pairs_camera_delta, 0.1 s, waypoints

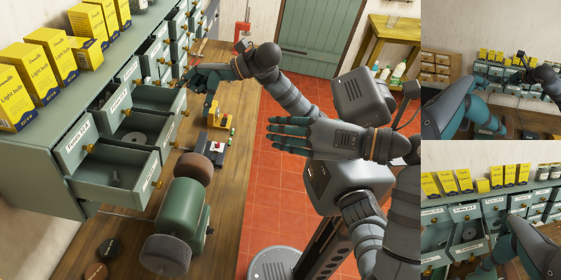R -52 -103 732, -56 81 19, -71 -58 39, 70, tips 15 -11 123, 15 104 124, 6 43 74, -10 40 66, -21 39 60. L 181 -28 595, -38 -11 92, 91 11 39, 96, tips 15 12 123, 21 -106 124, 4 -106 125, -13 -107 122, -28 -104 102. Camera 1868, 3 -72 -70

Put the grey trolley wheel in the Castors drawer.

done
